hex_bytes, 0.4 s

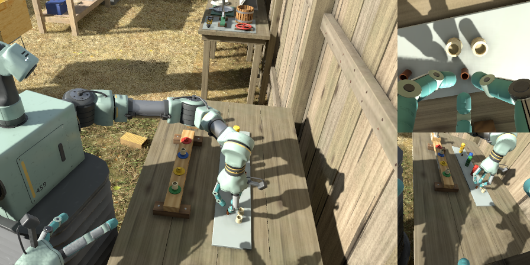R -201 597 424, 49 35 80, 82 12 -56, 142, tips 0 -82 147, 71 41 147, -71 41 147. L 133 825 734, -1 100 0, 22 0 -98, 22, tips 0 19 147, 16 -10 147, -16 -9 147. Base. Camera 877, 2 59 80, 100 -4 0

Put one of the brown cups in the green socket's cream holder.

8007FC7FF8008008000008008008008008008008008008008007FC8217FF80C7FDD87800800800800800800800800800800800800
